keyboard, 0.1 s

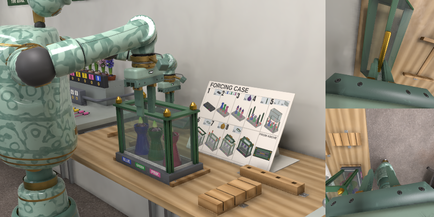R -60 282 1112, -1 100 0, -63 -1 -78, 35. L 11 490 2012, 0 100 0, -76 0 -65, 11. Base. Camera 600, -1 24 97, 100 5 0

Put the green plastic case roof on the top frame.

L> r15 x11
